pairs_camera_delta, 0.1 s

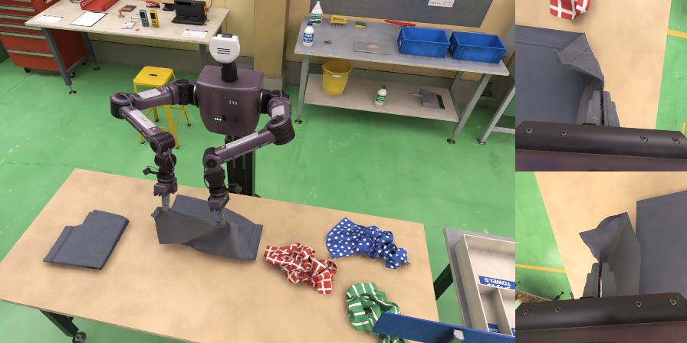R -379 149 1436, -9 93 36, 23 -33 91, 2. L -145 208 1456, 11 93 36, -24 38 -89, 2. Base. Camera 2217, 1 -70 -72

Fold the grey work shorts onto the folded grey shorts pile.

R: position x=+16 y=+6 z=+4 rotation rx=+0.1 ry=-1.0 rz=-0.4 grip=-2 | L: position x=+17 y=+9 z=+11 rotation rx=+0.0 ry=+1.3 rz=-7.5 grip=-2 | base forward=+0 left=+0 turn_left=+0.0
